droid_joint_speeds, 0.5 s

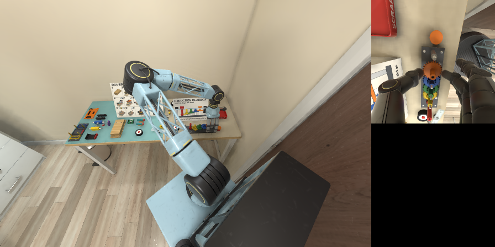R joints -6 63 -77 126 -109 -65 -78, 370 -394 883, -4 2 -100, -82 57 5, 42, tips 0 -35 176, 30 65 185, 0 31 178, -30 63 184. Torso joints 488. Base. Camera 0 155 1635, 50 -41 -77, -63 -78 0

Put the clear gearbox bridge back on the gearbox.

[-0.26, -0.07, -0.15, 0.05, -0.12, -0.08, 0.30, 0.72, 0.000, 0.000, 0.000, 0.000, -0.015, 0.000, 0.000, 0.000, 0.000, 0.000, -0.020, 0.000, -0.001, 0.000, 0.000, 0.000]
